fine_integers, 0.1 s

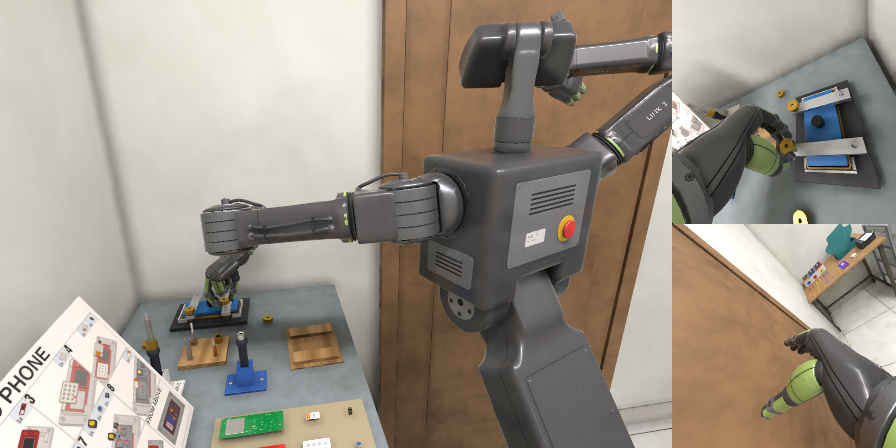R 216 -383 585, 82 -55 -14, -57 -80 -20, 96, tips 15 -12 123, 21 106 124, 4 106 125, -13 107 122, -28 104 102. L 499 434 77, -1 0 -100, 5 -100 0, 18, tips 15 -31 124, 23 -64 125, 6 -64 125, -10 -42 56, -22 -42 51. Base. Camera -447 625 578, 83 -46 -32, -49 -87 -2
21629,-38303,58543,20306,-8572,18694,9600,1495,-1205,12306,2111,10566,12424,394,10633,12532,-1255,10669,12162,-2813,10437,10222,49859,43427,7682,31403,780,-198,1846,1523,-3073,12401,2350,-6441,12488,566,-6397,12477,-1011,-4234,5614,-2182,-4160,5067,0,0,0

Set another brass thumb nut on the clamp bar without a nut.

21620,-38299,58543,20311,-8562,18681,9600,1492,-1200,12307,2112,10562,12425,393,10631,12533,-1256,10666,12164,-2814,10435,10224,49893,43326,7011,31464,778,-87,403,1627,-4278,12078,2251,-5805,12310,558,-5789,12245,-1058,-4183,5678,-2144,-4161,5062,-13,-3,0
